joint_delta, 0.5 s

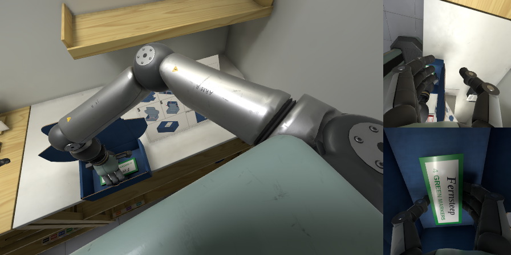R joints 90 -17 -117 76 -63 7 10, 426 148 21, -2 0 -100, -100 9 2, 60, tips 0 -42 145, 23 36 146, 0 36 147, -23 36 147. L joints 136 54 -134 105 -75 23 -44, 517 365 274, 5 -4 -100, 100 3 5, 49, tips 0 34 145, 23 -33 146, 0 -33 146, -23 -33 146. Torso joints 755. Base. Head -29 58. Camera 113 -31 668, 46 -26 -85, -49 -87 0

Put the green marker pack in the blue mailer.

R501502501502500501500502t500499500i500501500m500501500r500501500 L500499500499500501500501t500499500i500499500m500500500r500500500 B500500500 E500500
